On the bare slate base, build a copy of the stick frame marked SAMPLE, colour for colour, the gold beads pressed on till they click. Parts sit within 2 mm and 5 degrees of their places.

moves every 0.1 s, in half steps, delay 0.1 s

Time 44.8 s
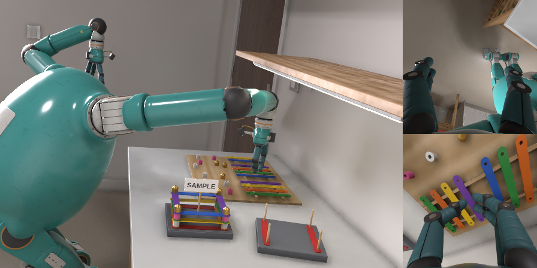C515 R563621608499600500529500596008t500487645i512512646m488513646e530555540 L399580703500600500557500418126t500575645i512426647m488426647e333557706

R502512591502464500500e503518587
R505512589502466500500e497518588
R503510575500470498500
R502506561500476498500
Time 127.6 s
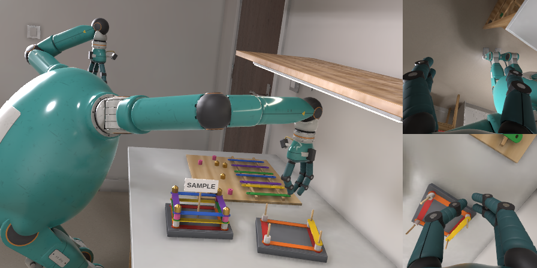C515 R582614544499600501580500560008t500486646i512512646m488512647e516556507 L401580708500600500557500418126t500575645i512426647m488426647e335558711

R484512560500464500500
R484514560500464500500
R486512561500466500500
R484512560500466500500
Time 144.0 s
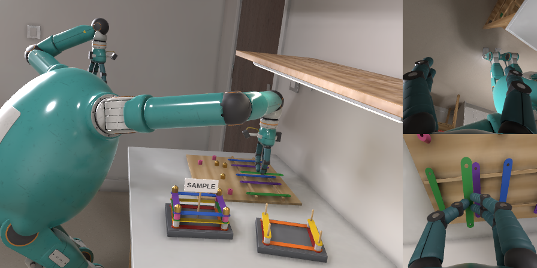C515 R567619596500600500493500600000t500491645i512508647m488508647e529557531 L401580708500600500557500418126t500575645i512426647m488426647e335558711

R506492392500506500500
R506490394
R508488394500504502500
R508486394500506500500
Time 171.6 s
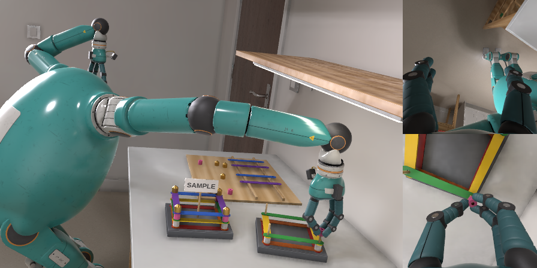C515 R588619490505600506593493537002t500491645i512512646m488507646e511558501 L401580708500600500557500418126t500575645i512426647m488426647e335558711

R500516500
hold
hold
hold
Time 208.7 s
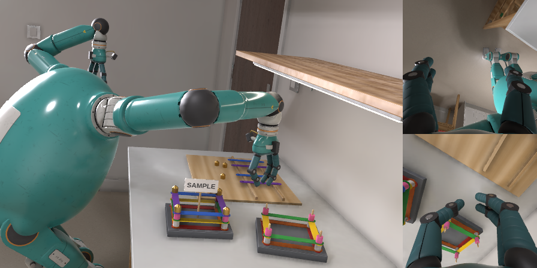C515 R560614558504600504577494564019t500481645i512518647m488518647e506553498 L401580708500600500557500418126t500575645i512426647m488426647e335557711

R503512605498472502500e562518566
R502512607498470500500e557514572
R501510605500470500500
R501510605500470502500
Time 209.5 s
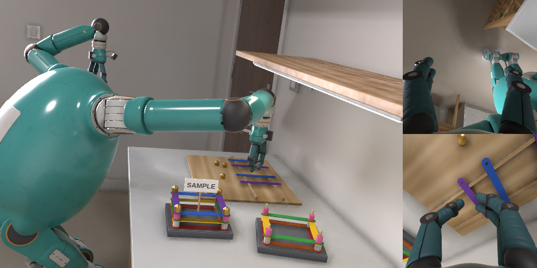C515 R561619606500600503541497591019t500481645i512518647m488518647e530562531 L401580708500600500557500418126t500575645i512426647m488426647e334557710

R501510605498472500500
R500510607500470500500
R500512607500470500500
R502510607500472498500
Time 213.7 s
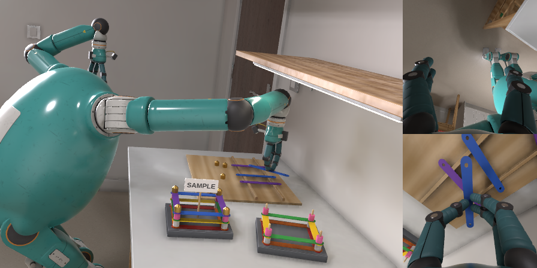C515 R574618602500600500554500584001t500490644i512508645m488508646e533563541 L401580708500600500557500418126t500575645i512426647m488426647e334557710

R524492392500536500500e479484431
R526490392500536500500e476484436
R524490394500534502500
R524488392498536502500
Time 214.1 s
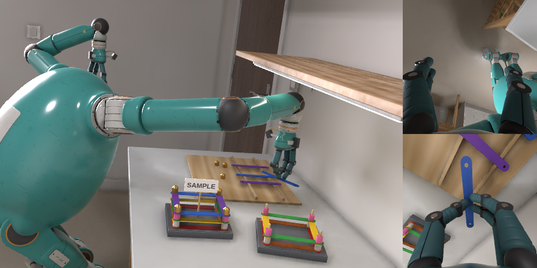C515 R580616578499600501575500566001t500490644i512508645m488508646e528560526 L401580708500600500557500418126t500575645i512426647m488426647e334557710

R526488392498536500500
R525488396500534500500
R524490394500534500500
R524494394498536500500
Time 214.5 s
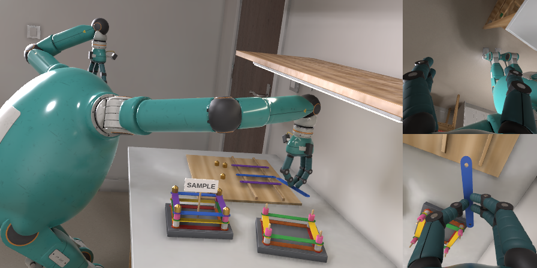C515 R585613554499600501590501544001t500490644i512508645m488508646e522559515 L401580708500600500557500418126t500575645i512426647m488426647e334557710

R526496394498536500500
R526500394500536500500
R524502390500536500500
R523502396498534500500
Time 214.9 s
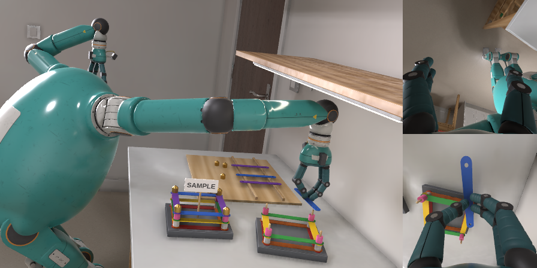C515 R590613530499600501598501517001t500490644i512508645m488508646e519559510 L401580708500600500557500418126t500575645i512426647m488426647e334557710

R523502402498532500500
R520502420498526500500
R516500442498520500500
R509500463500512498500
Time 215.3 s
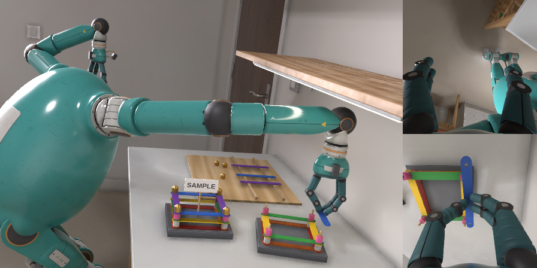C515 R595613511499600501600502495001t500490644i512508645m488508646e520561511 L401580708500600500557500418126t500575645i512426647m488426647e334557710

R504500482500506498500
R501500492498502500500
hold
hold
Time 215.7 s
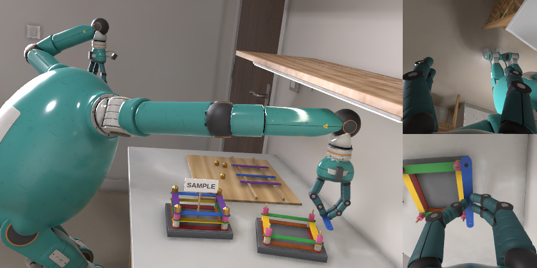C515 R595613507499600501600501491001t500490644i512508645m488508646e521562513 L401580708500600500557500418126t500575645i512426647m488426647e334557710

hold
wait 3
R490502501
R480504501
R478504501
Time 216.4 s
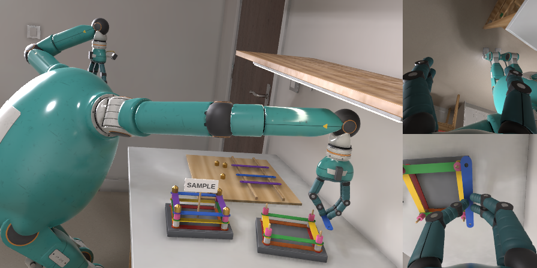C515 R595614507499600501600501491001t500490644i512508645m488508646e520561511 L401580708500600500557500418126t500575645i512426647m488426647e335557710

R482504502
R490508501
R498510500
R500512500
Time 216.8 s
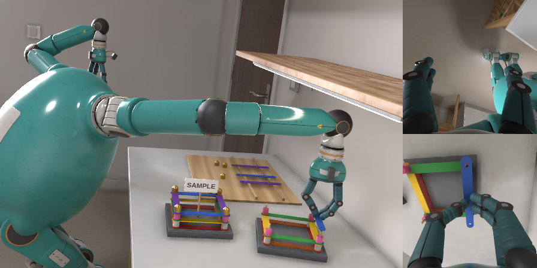C515 R591615507499600501600501491001t500490644i512508645m488508646e516559506 L401580708500600500557500418126t500575645i512426647m488426647e335557710

R500514500
R500516500
R500518500
R500512500
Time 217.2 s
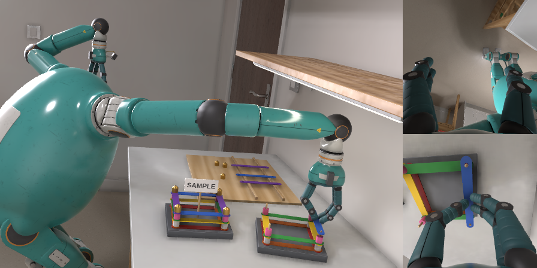C515 R591618507499600501600501491001t500490644i512508645m488508646e516560506 L401580708500600500557500418126t500575645i512426647m488426647e335557710

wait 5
R500498502
hold
hold
Rt500511495i500492497
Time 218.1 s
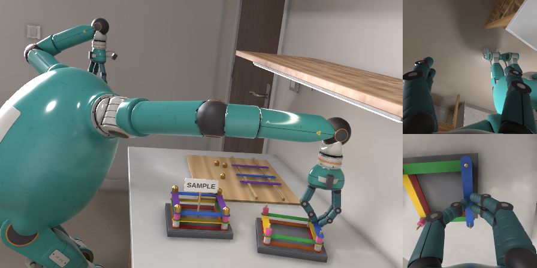C515 R591619507499600501600501491001t500490644i512508645m488508646e516560506 L401580708500600500557500418126t500575645i512426647m488426647e335557710

Rt500508497i500495498m500494498
Rt500502500i500499500m500500499
Rt500497501i500503501m500503501
R502496500i500504501m500504501
R502484500t500496501i500504501m500504501
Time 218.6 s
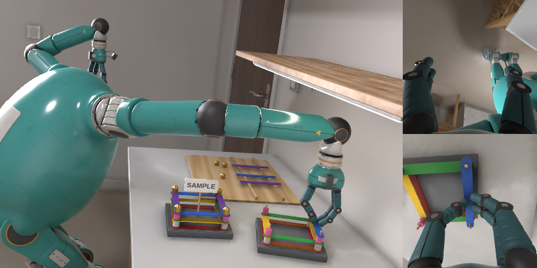C515 R591619508499600501600501491002t500490645i512509646m488509646e516560506 L401580708500600500557500418126t500575645i512426647m488426647e335557710

R500472502500498500500t500498501
R493466521500490500500i500501500m500501500
R488468543500482500500
R486484563500472500500
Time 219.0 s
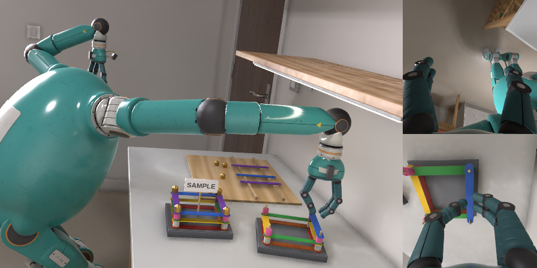C515 R590613511499600501600501496008t500487646i512512646m488512647e516559506 L401580708500600500557500418126t500575645i512426647m488426647e335557710

R482498576500466500500
R481502582500464500500
R481502582500462500500e501492506
R481504584500462500500
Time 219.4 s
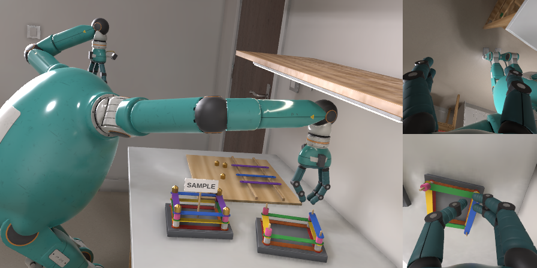C515 R587612527500600500598500522008t500487646i512512646m488512647e515558505 L401580708500600500557500418126t500575645i512426647m488426647e335557710

R481506584502462500500
R481510582502462502500
R482512580500464500500
R482512580500464500500
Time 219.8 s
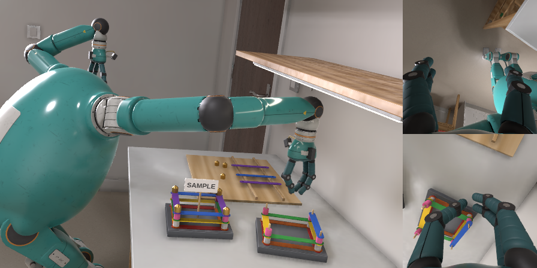C515 R583613546499600500587500549008t500487646i512512646m488512647e517557508 L401580708500600500557500418126t500575645i512426647m488426647e335557710

R481512582500462500500
R483512583502462500500
R484512581502464500500
R481512582500464500500
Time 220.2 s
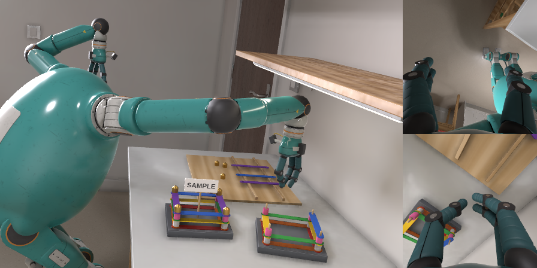C515 R579616564500600500570500572008t500487646i512512646m488512647e521559514 L401580708500600500557500418126t500575645i512426647m488426647e335557710

R481512582500462500500e523506541
R481510582500462500500e522504545
R482510580502464500500e522506547
R482512580502464500500e522512549
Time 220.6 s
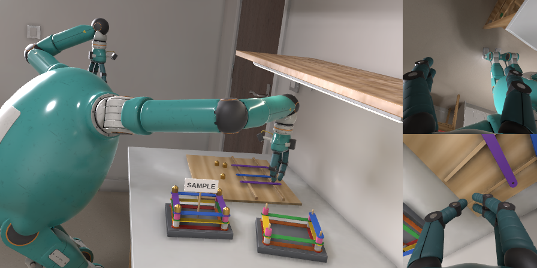C515 R575619583500600500546500589008t500487646i512512646m488512647e526561523 L401580708500600500557500418126t500575645i512426647m488426647e334557710

R483512583500462500500e519510553
R483512583500462500500
R481510582500464500500
R481512582500464500500
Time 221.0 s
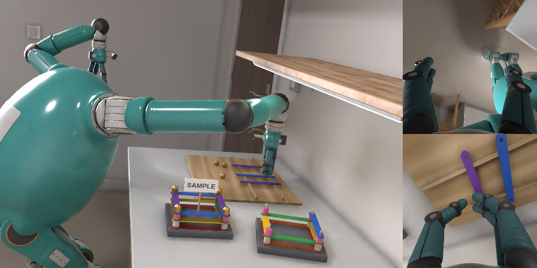C515 R571621601500600500520500598008t500487646i512512646m488512647e531563534 L401580708500600500557500418126t500575645i512426647m488426647e335557710

R484512581502464500500
R485510569502468500500
R487506557500474498500
R491504537500482498500
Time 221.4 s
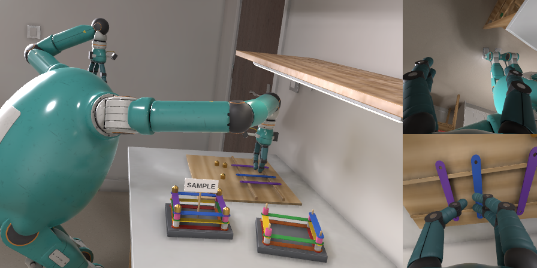C515 R567623617499600500494500600008t500487646i512512646m488512647e534566548 L401580708500600500557500418126t500575645i512426647m488426647e335557710

R498502518500492500500
R499502506
hold
hold
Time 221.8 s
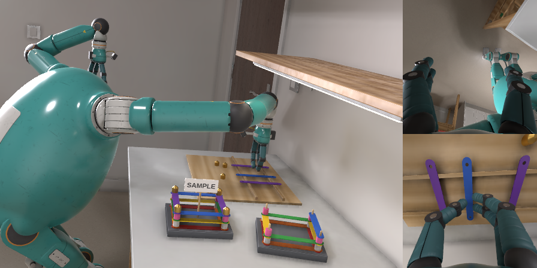C515 R566624621500600500488500599008t500487646i512512646m488512647e534567553 L401580708500600500557500418126t500575645i512426647m488426647e335557710

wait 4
R500502498
hold
hold
hold
R498508500
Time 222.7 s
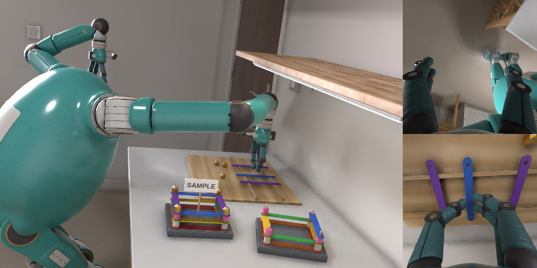C515 R566624621500600500488500599008t500487646i512512646m488512647e534567552 L401580708500600500557500418126t500575645i512426647m488426647e334557710

R498516500e500502498
R498522500e500504498
R498522500e500504498
R498520500
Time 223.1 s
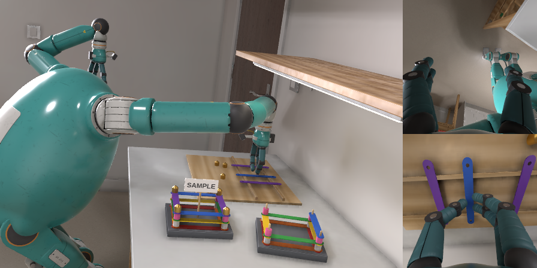C515 R566627621500600500488500599008t500487646i512512646m488512647e534568552 L401580708500600500557500418126t500575645i512426647m488426647e335557711

R500514500
hold
R500502500
hold
hold
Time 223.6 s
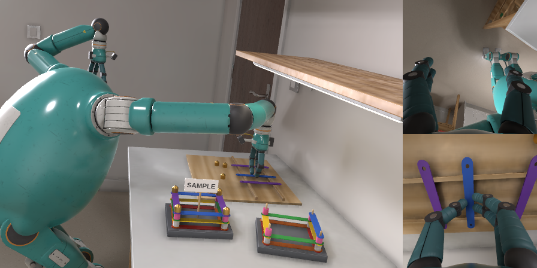C515 R566630621500600500488500599008t500487646i512512646m488512647e534569552 L401580708500600500557500418126t500575645i512426647m488426647e335557710

Rt500506499i500496500
hold
Rt500506500i500501500
Rt500505500
Rt500502499i500497499m500498499
Rt500507497i500491498m500493498
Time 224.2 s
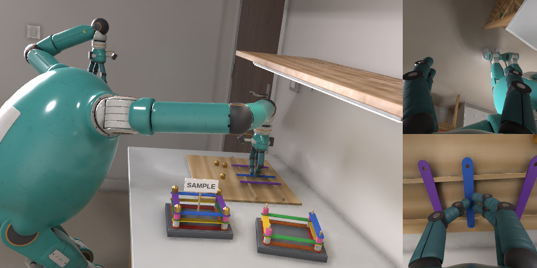C515 R566630621500600500488500599002t500492645i512512646m488512647e534569552 L401580708500600500557500418126t500575645i512426647m488426647e335557710

Rt500511494i500487496m500489496
Rt500513493i500487495m500489496
R500496500i500488495
R500484500
R501466494500502500500
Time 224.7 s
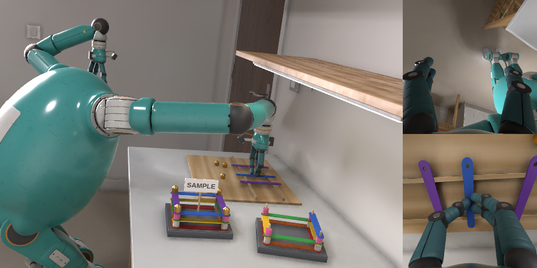C515 R566629621500600500488500599001t500492645i512510646m488510646e534569552 L401580708500600500557500418126t500575645i512426647m488426647e334557710

R501452480500508500500
R499456460500516500500
R498476439500526500500
R499490427500534500500
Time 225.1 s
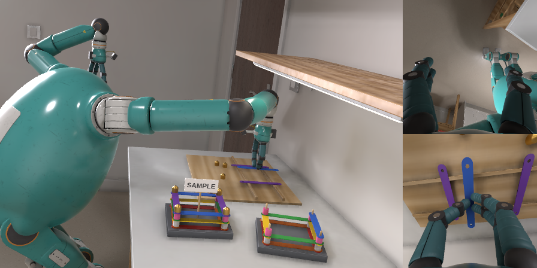C515 R566620614500600500497500600001t500492645i512510646m488510646e534565548 L401580708500600500557500418126t500575645i512426647m488426647e335557710

R500494423500536500500
R498496423500536502500
R497496425500536502500
R497494425500534500500
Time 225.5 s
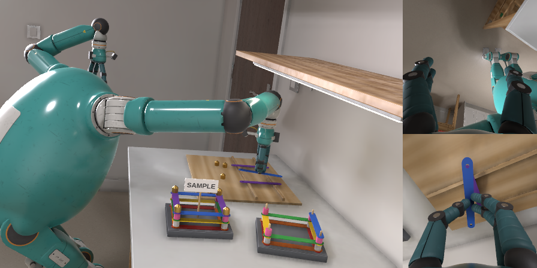C515 R565619598500600500524500597001t500492645i512510646m488510646e530563532 L401580708500600500557500418126t500575645i512426647m488426647e334557710

R499494425500534500500
R499494425500536502500
R497492425500536502500
R497492425498534500500
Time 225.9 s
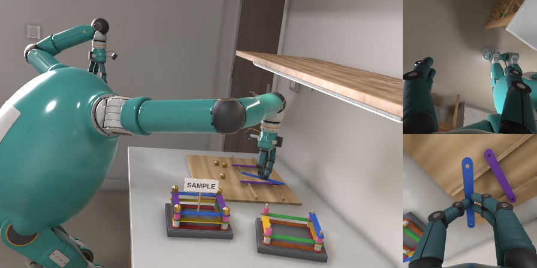C515 R565618581499600501550500587001t500492645i512510647m488510646e524560519 L401580708500600500557500418126t500575645i512426647m488426647e334557710

R500490423498536500500
R499488425500536502500
R497488425500534502500
R499486427500534500500
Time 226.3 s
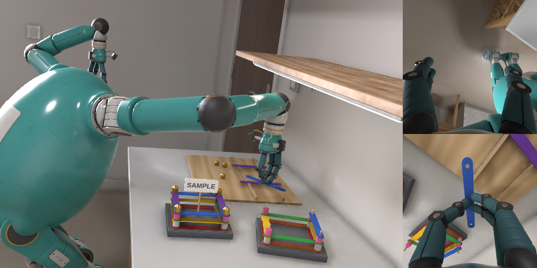C515 R565616564499600500571500570001t500492645i512510647m488510646e517557508 L401580708500600500557500418126t500575645i512426647m488426647e334557710

R499484427500536500500
R499488427500534500500
R499494425500534500500
R498498423498536500500
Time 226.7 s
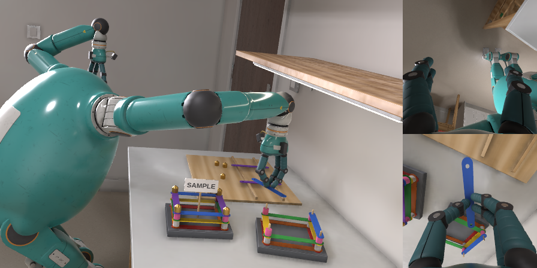C515 R564613548500600501587500549001t500492645i512510647m488510646e508554499 L401580708500600500557500418126t500575645i512426647m488426647e334557710

R498500423498536502500e465492473
R499500427500534500500e467496476
R499500427500534500500e469496478
R499502425500536500500
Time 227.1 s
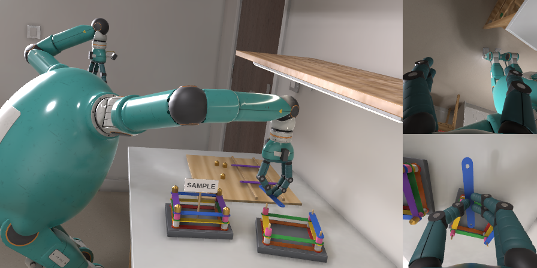C515 R564613531499600501597500524001t500492645i512510647m488510646e500552493 L401580708500600500557500418126t500575645i512426647m488426647e335557710

R499502425500536500500
R499502429500532500500
R499500441500526500500
R499500460500518500500
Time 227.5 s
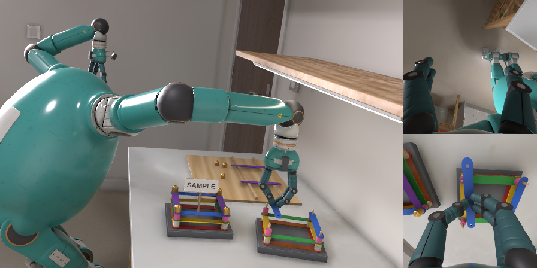C515 R564613515500600501600500498001t500492645i512510647m488510646e493550489 L401580708500600500557500418126t500575645i512426647m488426647e335557710

R499500476498510500500
R499500490498504500500
R500500498500502500500
hold
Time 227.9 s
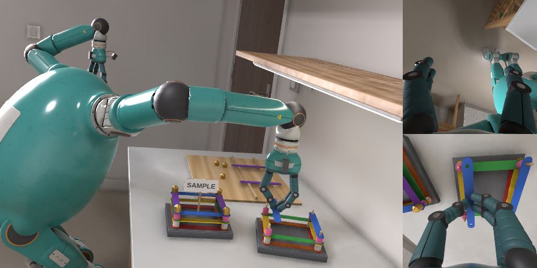C515 R564613510500600501600500491001t500492645i512510647m488510646e491549489 L401580708500600500557500418126t500575645i512426647m488426647e335557710

hold
R500500500
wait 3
R490502501
R480504499
R480506499
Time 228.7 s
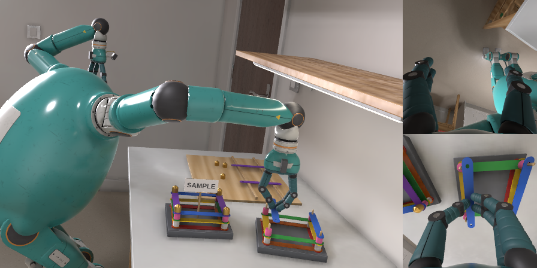C515 R562613510500600501600500491001t500492645i512510647m488510646e491549488 L401580708500600500557500418126t500575645i512426647m488426647e335557710

R484506500
R492508499
R498510500
R500512500
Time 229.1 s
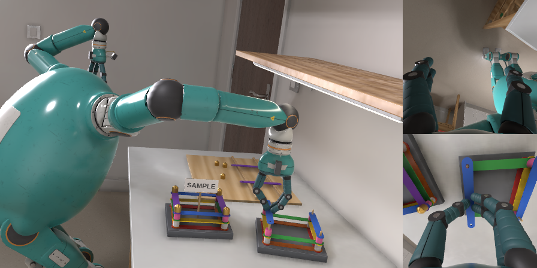C515 R559615510500600501600500491001t500492645i512510647m488510646e488548487 L401580708500600500557500418126t500575645i512426647m488426647e335557710

R500514500
R500516500
R500516500
R500510500
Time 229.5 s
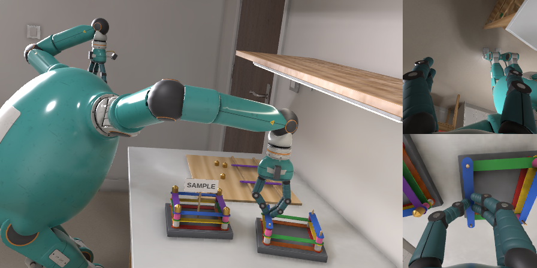C515 R559618510500600501600501491001t500492645i512510647m488510646e488549487 L401580708500600500557500418126t500575645i512426647m488426647e335557710

R500504500
hold
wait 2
Rt500509495i500492496m500493497
Rt500501498i500498499m500498499
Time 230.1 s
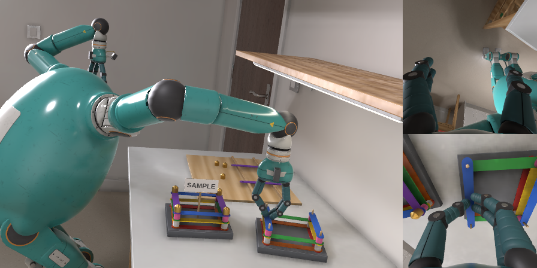C515 R559619510500600501600500491001t500492645i512510647m488510646e488549487 L401580708500600500557500418126t500575645i512426647m488426647e335557710

Rt500495500i500502500m500502500
Rt500494500
Rt500494501i500503500
Rt500498501
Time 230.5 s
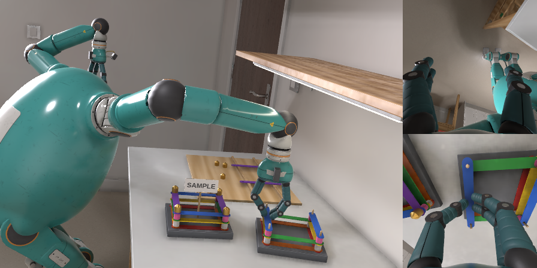C515 R559619510500600501600500491006t500488645i512511646m488511646e488549487 L401580708500600500557500418126t500575645i512426647m488426647e335557710

Ri500501500
R500498500
R500486500
R499472504
R501466522500494500500
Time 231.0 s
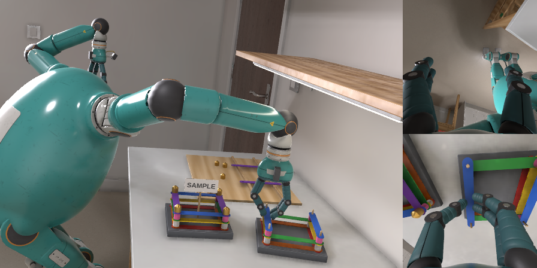C515 R559618510500600501600501491008t500487646i512512646m488512646e488548487 L401580708500600500557500418126t500575645i512426647m488426647e335557710

R503470543500486500500
R504484567500474500500
R501498585500468502500
R502504593500466500500
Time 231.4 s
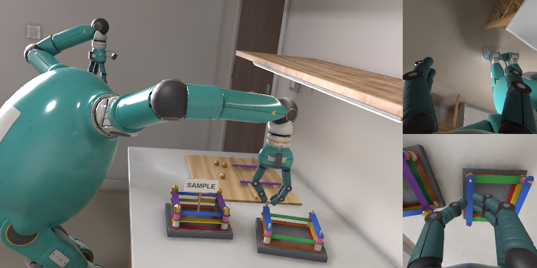C515 R560612519500600501600500502008t500487646i512512646m488512646e491549489 L401580708500600500557500418126t500575645i512426647m488426647e335557710

R502504593500464500500
R502504595500464500500
R502508593500464500500
R502510595500464500500
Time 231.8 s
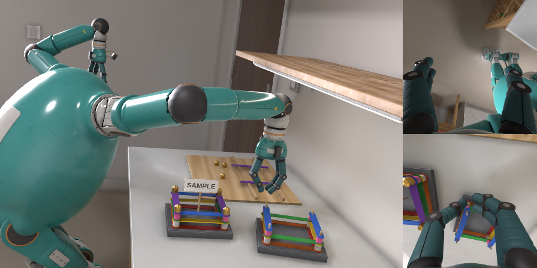C515 R560613540499600500596501529008t500487646i512512646m488512646e500551494 L401580708500600500557500418126t500575645i512426647m488426647e335557710

R504510593500466500500
R504512593500464500500
R502512591502464500500
R502510591502466500500e545512554
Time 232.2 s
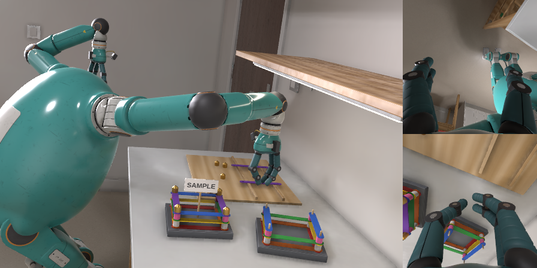C515 R561615561499600500584501554008t500487646i512512646m488512646e513556503 L401580708500600500557500418126t500575645i512426647m488426647e335557710

R502510595500464498500
R502510595500464498500
R502512593500464500500
R504510593502464500500
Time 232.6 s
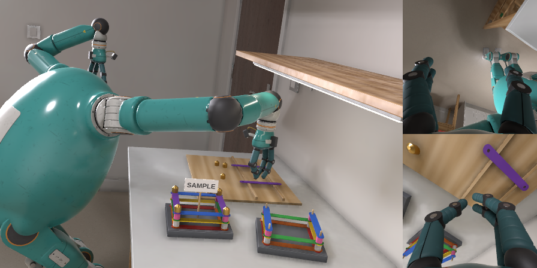C515 R561617582500600500567500575008t500487646i512512646m488512646e523559517 L401580708500600500557500418126t500575645i512426647m488426647e335557710

R504510593502466500500
R502510593500466500500
R502510595500464498500e524512584
R502510593500464498500e518508583
